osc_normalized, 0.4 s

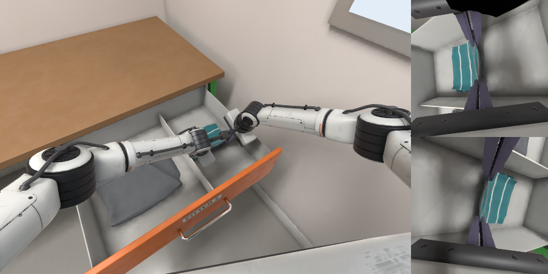R 612 -176 666, 35 16 -92, 84 38 38, 5. L 563 -58 667, 44 -8 -89, -84 -38 -38, 4. Base. Head -9 53. Camera 144 -11 1321, 60 -9 -80, -15 -99 0

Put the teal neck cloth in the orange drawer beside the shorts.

[-0.099, -0.045, -0.087, -0.027, 0.058, 0.001, 1.00, -0.099, -0.044, -0.088, -0.028, 0.052, 0.003, 0.97, 0.000, 0.000, 0.000, 0.000, 0.000]
